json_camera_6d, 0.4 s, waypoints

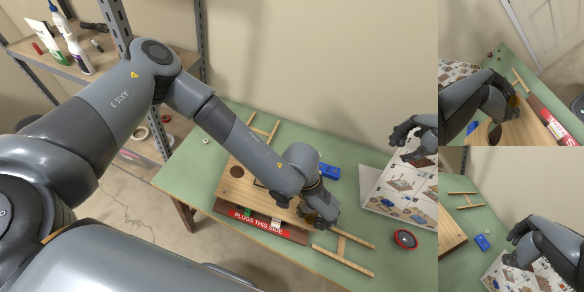R 451 8 479, 1 61 79, 8 -79 61, 30, tips 17 24 123, 26 70 124, 6 70 125, -13 40 67. L 257 204 551, -1 59 80, -87 -40 28, 29, tips 17 -24 123, 26 -70 125, 6 -69 124, -13 -40 66. Base. Camera 1494, 0 -60 -80
{"right": {"position": [0.451, 0.008, 0.479], "rotation": [-0.997, -0.059, 0.055, 0.080, -0.789, 0.609], "gripper": 0.030, "thumb": [0.017, 0.024, 0.123], "index": [0.026, 0.070, 0.124], "middle": [0.006, 0.070, 0.125], "ring": [-0.013, 0.040, 0.067]}, "left": {"position": [0.257, 0.204, 0.551], "rotation": [-0.490, 0.698, -0.523, -0.872, -0.400, 0.283], "gripper": 0.029, "thumb": [0.017, -0.024, 0.123], "index": [0.026, -0.070, 0.125], "middle": [0.006, -0.069, 0.124], "ring": [-0.013, -0.040, 0.066]}, "base": [0.000, 0.000, 0.000]}

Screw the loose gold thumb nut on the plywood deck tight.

{"right": {"position": [0.450, 0.007, 0.479], "rotation": [-0.997, -0.058, 0.056, 0.081, -0.789, 0.609], "gripper": 0.030, "thumb": [0.017, 0.024, 0.123], "index": [0.026, 0.069, 0.124], "middle": [0.006, 0.070, 0.125], "ring": [-0.013, 0.040, 0.066]}, "left": {"position": [0.256, 0.205, 0.549], "rotation": [0.053, 0.798, -0.600, -0.999, 0.037, -0.040], "gripper": 0.029, "thumb": [0.017, -0.024, 0.123], "index": [0.025, -0.069, 0.125], "middle": [0.006, -0.069, 0.124], "ring": [-0.013, -0.040, 0.067]}, "base": [0.000, 0.000, 0.000]}
